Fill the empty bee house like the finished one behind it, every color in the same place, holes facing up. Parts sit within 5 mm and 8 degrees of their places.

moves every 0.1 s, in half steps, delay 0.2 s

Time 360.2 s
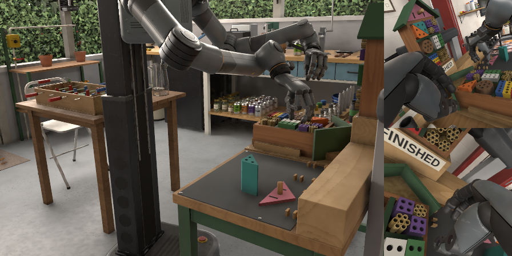C517 R574576515502599484560486422042t517517624i526576625m506576625r487540567e484518490 L609556592473584454481543588010t517466623i525440624m506440625r486440621e538534668

R453502450490466507500e438456449
R452500448490466507500e438450453 L500500500
R453500450490466507500e436450460
R452502448492466509500e436450467
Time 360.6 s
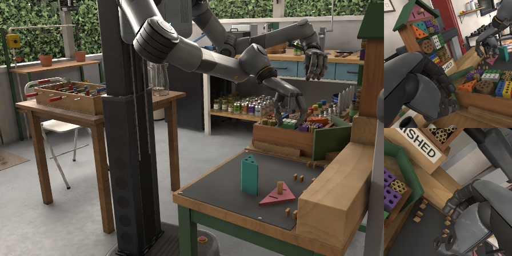C517 R565576504502598478577485438042t517517624i526576625m506576625r487540567e471509479 L609556592473584454481543588010t517466623i525440624m506440625r486440621e538534668

R452500448492466509500e439442471
R451500447490466510500
R450500445490466510500
R446502443491466512500
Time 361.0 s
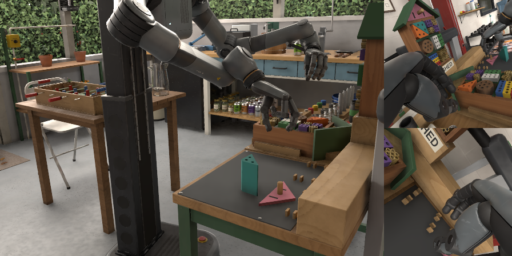C517 R554575491503596470593487465042t517517624i526576625m506576625r487540567e457497472 L609556592473584454481543588010t517466623i525440624m506440625r486440621e538534668

R443500440491466512500
R439502433491468512500
R434504427491470512500
R434512427493472510500
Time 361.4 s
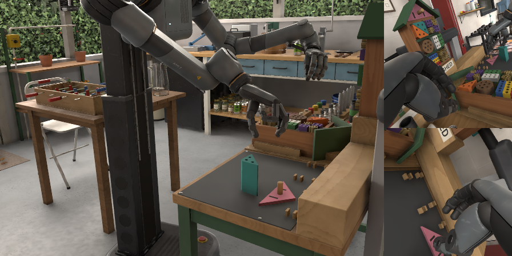C517 R543576480503594465599493488042t517517624i526576625m506576625r487540567e444484470 L609556592473584454481543588010t517466623i525440624m506440625r486440621e538534668

R456530450496482508500
R478546474
R494534492 L501500502
R500512500500500500500
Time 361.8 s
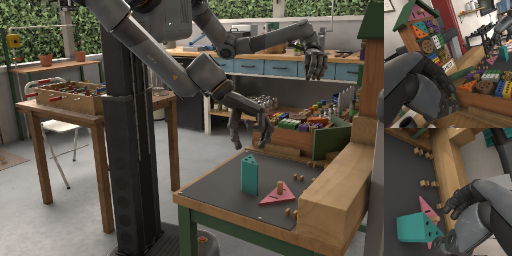C517 R532580467503592461600499505042t517517624i526576625m506576625r487540567e439480471 L609556592474585454481543588010t517466623i525440624m506440625r486440621e538534668

hold
hold
R498500501 L499500498
hold
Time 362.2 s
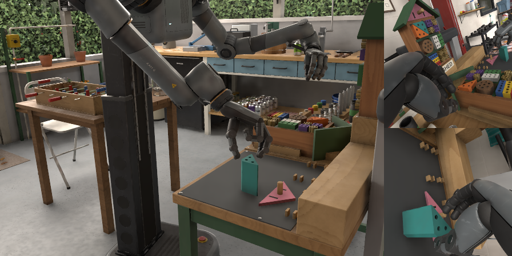C517 R531583466502592461600499505042t517517624i526576625m506576625r487540567e439481471 L609556592473585454481543588010t517466623i525440624m506440625r486440621e538534668

R500508500
R500520500e509510498
R500528500
R500526497
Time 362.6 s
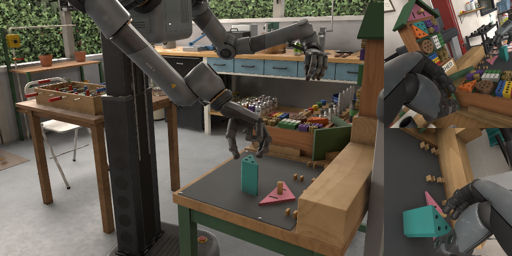C517 R531585466502592461600500505042t517517624i526576625m506576625r487540567e439483471 L609556592473585454481543588010t517466623i525440624m506440625r486440621e538534668

R500520500
R500510500
hold
hold
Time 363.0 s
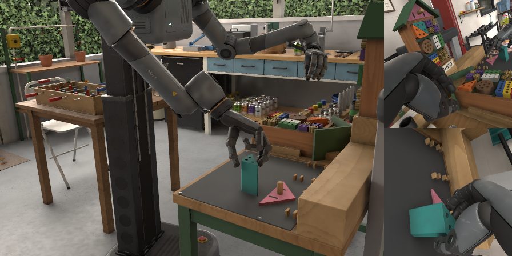C517 R531590466502592461600499505042t517517624i526576625m506576625r487540567e441486471 L609556592473585454481543588010t517466623i525440624m506440625r486440621e538534668

Rt500503500i500496500m500497500
Rt500505500i499494500m500494500
Ri499494500
Rt500504500i499493500m500494500
Rt500499500i499493500m500494500
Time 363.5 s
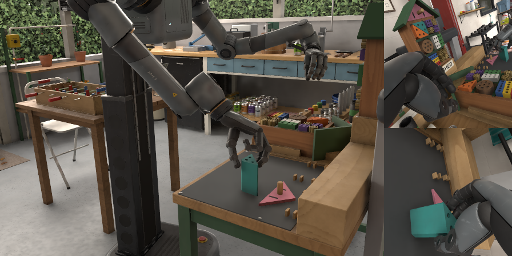C517 R531590466502592461600499505035t517521624i526571625m506571625r487540567e441486471 L609556592473585454481543588010t517466623i525440624m506440625r486440621e538534668

Rt500502499i500498499m500499499
Rt500505499i500499499m500500499r500501498
Rt500508499i500498499m500499499r500500497
R500496500r500500497
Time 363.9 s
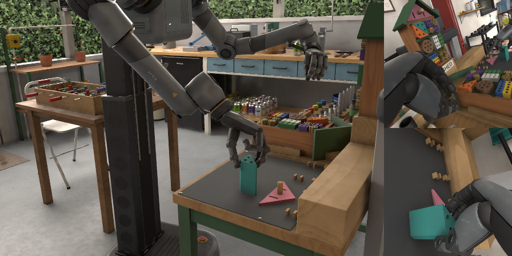C517 R531590466502592461600499505032t517520623i525568625m506569625r487540566e440486471 L609556592473585454481543588010t517466623i525440624m506440625r486440621e538534668

R500478500t501505500r500500497
R500454500
R501426502500496500500
R505408506500488500500
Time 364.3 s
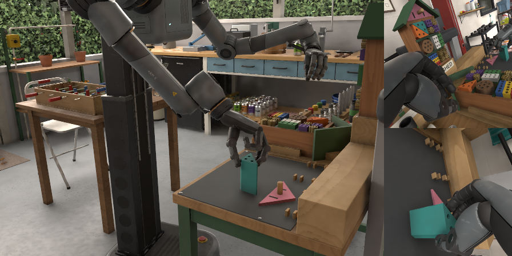C517 R531585466503592461600499505031t517521624i525568625m506569625r487541562e439482471 L609556592473585454481543588010t517466623i525440624m506440625r486440621e538534668

R521414522500476500500
R538434542500468500500
R549460551500464500500
R552478551500464500500 L501500502
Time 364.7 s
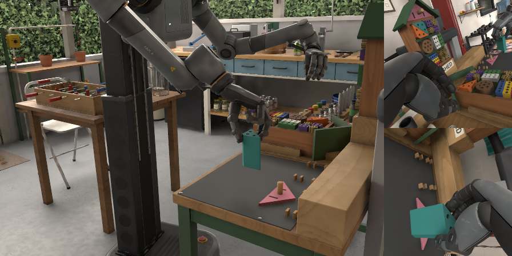C517 R534569469507592461598499518031t517521624i525568625m506569625r487541562e437471472 L609556592473585454481543588010t517466623i525440624m506440625r486440621e538534668

R551488549500464500500 L501500502
R547494547500464500500
R544496542500464500500 L500500500
R542496541499464498500e551490495
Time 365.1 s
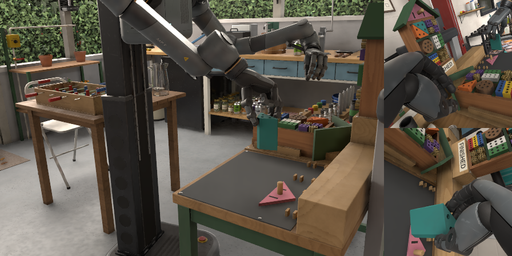C517 R546564481517592465590500543031t517521624i525568625m506569625r487541562e444472470 L609556592473585454481543588010t517466623i525440624m506440625r486440621e538534668

R541496542500464500500e555484497
R541496542500464500500e562476499
R541498542502464499500
R541496539500464500500
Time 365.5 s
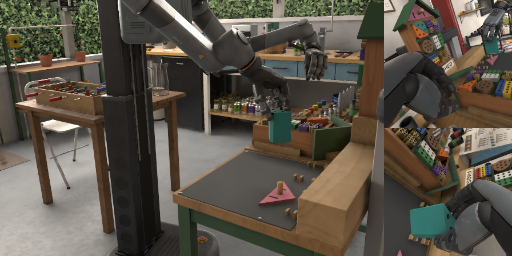C517 R555564490526592471575500566031t517521624i525568625m506569625r487541562e456469470 L609556592473585454481543588010t517466623i525440624m506440625r486440621e538534668

R540496538500464500500
R541494539500464500500
R541496539498464501500
R543496538498466501500
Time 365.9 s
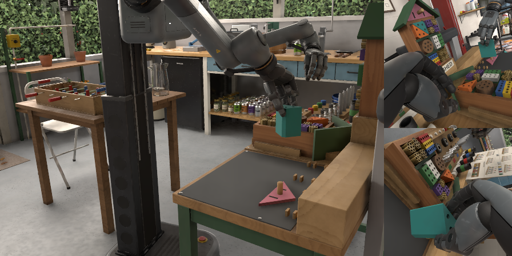C517 R565563499534592479554499584031t517521624i525568625m506569625r487541562e475459474 L609556592474585454481543588010t517466623i525440624m506440625r486440621e538533668

R544496540500466500500
R545496544500464500500e568500535
R546496546501464502500e560514531
R548496549501464502500e557522530
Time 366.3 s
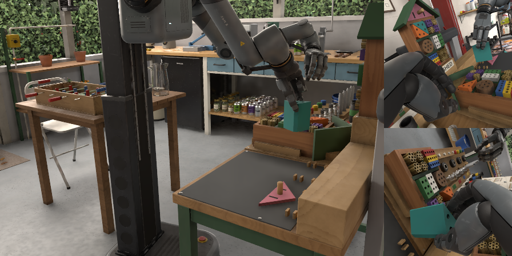C517 R576562510538592490526500597031t517521624i525568625m506569625r487541562e492455482 L609556592473585454481543588010t517466623i525440624m506440625r486440621e538534668

R555496551500464500500e560530535
R559498556500464500500e557540537
R567494565500468500500e558550542
R570496568500472500500e553556545
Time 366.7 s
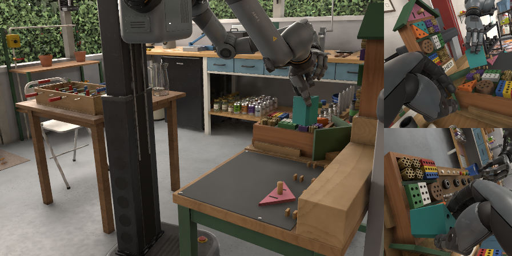C517 R588562522539592501499500600031t517521624i525568625m506569625r487541562e505461490 L609556592474585454481543588010t517466623i525440624m506440625r486440621e538534668

R558502559e545554541
R542510541502496499500
R521506519
L498498497
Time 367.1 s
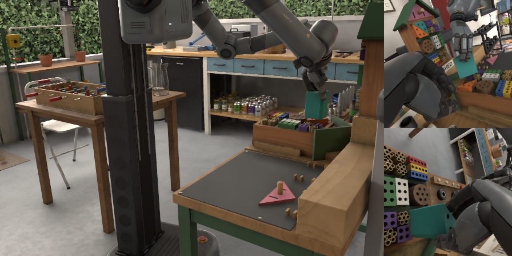C517 R600562535538592506486500599031t517521624i525568625m506569625r487541562e514472499 L610556593473585454481543588010t517466623i525440624m506440625r486440621e538534668

hold
R499500498
R500502500499500498500
R500508503497500500500
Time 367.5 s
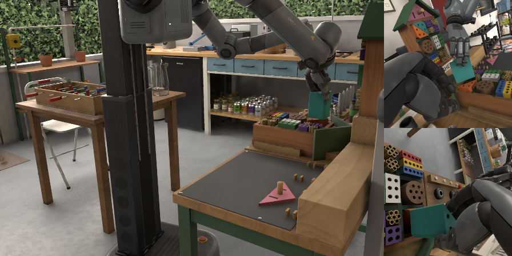C517 R601562535539592506486499599031t517521624i525568625m506569625r487541562e515473499 L609556592474585454481543588010t517466623i525440624m506440625r486440621e538534668

R498514501494502499500
R498516501 L498500501
R500514503 L500500503
R499514506
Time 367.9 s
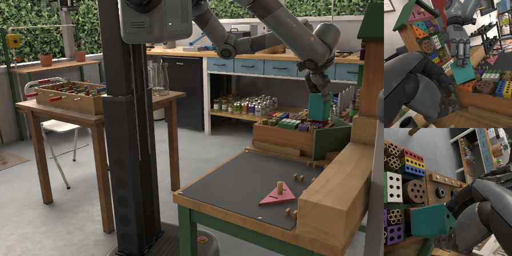C517 R601565535539592503487502599031t517521624i525568625m506569625r487541562e515474500 L609556592473584454481543588010t517466623i525440624m506440625r486440621e538534668

R499516508
R500514507
R500512503
R498512501
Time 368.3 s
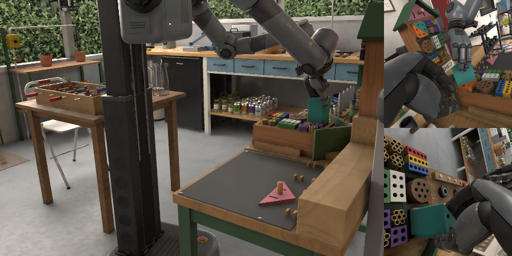C517 R601568537539592503487502599031t517521624i525568625m506569625r487541562e516476500 L609556592473585454481543588010t517466623i525440624m506440625r486440621e538534668

R497512500 L499500498
hold
hold
hold
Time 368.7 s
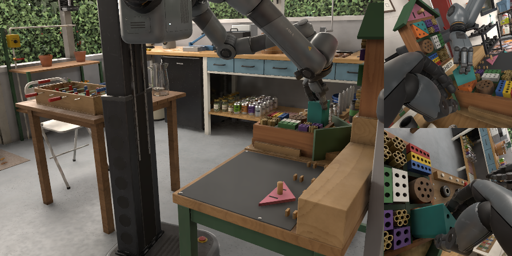C517 R600571536539592503487502599031t517521624i525568625m506569625r487541562e516478501 L609556592473585454481543588010t517466623i525440624m506440625r486440621e538534668

R500512500
R502528499500502500500
R502538499
R502536499
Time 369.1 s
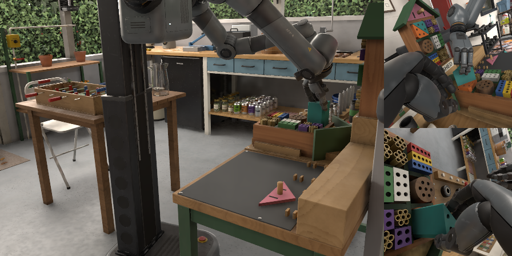C517 R601573537539592503487502599031t517521624i525568625m506569625r487541562e516480501 L609556592473585454481543588010t517466623i525440624m506440625r486440621e538534668

R498528501
R498516501
R498508501
hold
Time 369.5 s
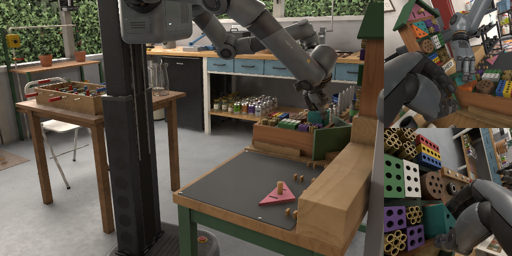C517 R601580536539592503488502599031t517521624i525568625m506569625r487541562e516485503 L609556592473585454481543588010t517466623i525440624m506440625r486440621e538534668

hold
L502500499
R499506498t500504499i500499500m500499500
Rt500502500
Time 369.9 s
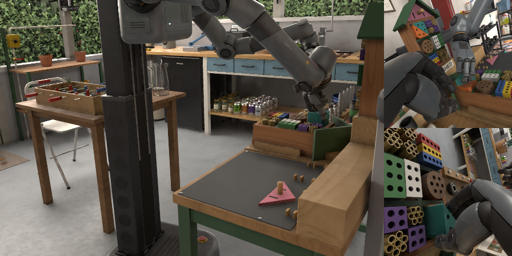C517 R601580537539592503488502599031t517521624i525568625m506569625r487541562e516486503 L609556592474585454481543588010t517466623i525440624m506440625r486440621e538534668

Rt500499500i500501500m500501500
Rt500499500
Rt500498500i500503500m500502500
Rt500498500i500504500m500503500
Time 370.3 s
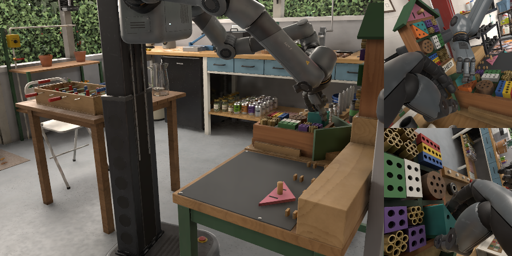C517 R601580536539592503488502599033t517519624i525568624m506569625r487541562e516486503 L609556592474585454481543588010t517466623i525440624m506440625r486440621e538534668

Rt500496500i501508501m500506500r500500501
Rt500499500i501509501r500500503
Ri501510501r500500503
Ri501510501r500500503 L500500500
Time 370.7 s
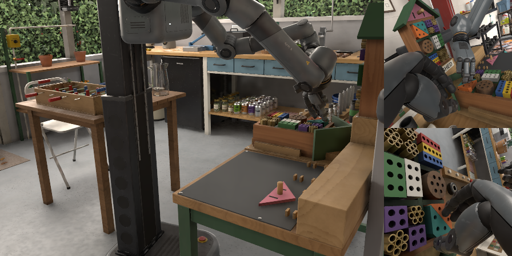C517 R601580536539592503488502599039t517516624i526570624m506574625r487540563e516486503 L609556592474585454481543588010t517466623i525440624m506440625r486440621e538534668

R498506504t500501500i501509501
R499504506i501509501
R498500501r500500501 L501500502
R489484488i501507500
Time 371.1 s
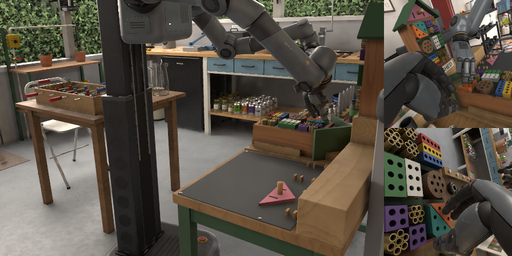C517 R601580536539592503488502599043t517517624i526577625m506576625r487540566e516486503 L609556592474585454481543588010t517466623i525440624m506440625r486440621e538534668

R479468471500502500500i500503500
R465470446503514498500i500497500
R451488427506526498500i499494500 L498498497
R449498423507532500500e439478438
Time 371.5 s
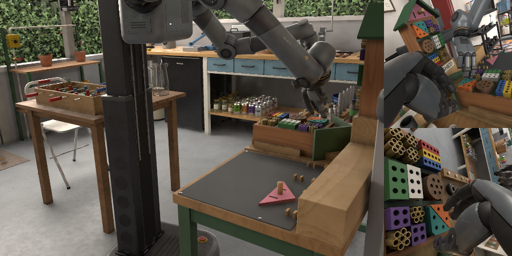C517 R595575528540592501495501600044t517517624i527580625m506576625r487540567e512480496 L609556593473584453481543588010t517466623i525440624m506440625r486440621e538534668

R455500432508534501500
R461502440508534501500
R465502446507534500500
R466500450508534501500
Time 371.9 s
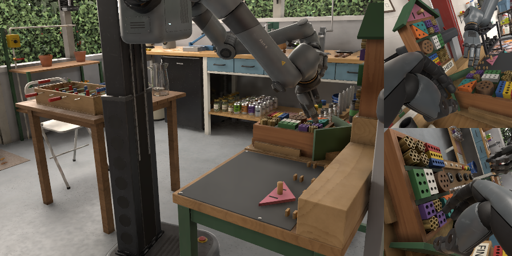C517 R586575513540592497520495598043t517517624i526576625m506576625r487540567e498477483 L609556592473584454481543588010t517466623i525440624m506440625r486440621e538534668

R466500450507532502500 L498500501
R469500451507534502500
R470500452510534503500
R470502455510534503500
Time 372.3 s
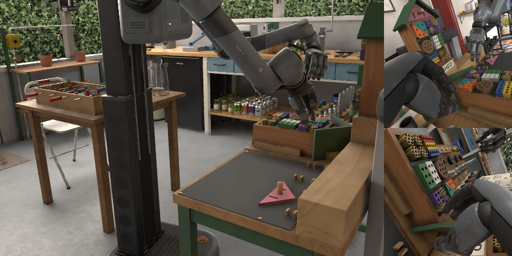C517 R580575503537592492542491590042t517517624i526576625m506576625r487540567e486477476 L609556592473584454481543588010t517466623i525440624m506440625r486440621e538534668

R470500455508534504500
R471500454508534504500
R472500456508534504500
R472502456508532504500
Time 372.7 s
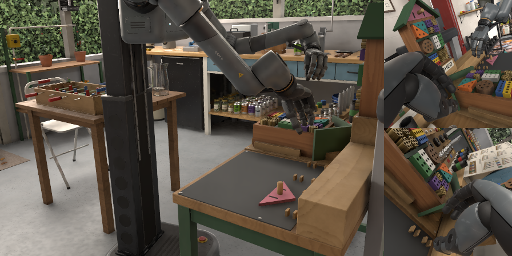C517 R572575492531594490566486573042t517517624i526576625m506576625r487540567e475478472 L609556592473584454481543588010t517466623i525440624m506440625r486440621e538534668

R472500456509532506500
R472500456509534506500
R472500456508534507500
R470502455509532508500
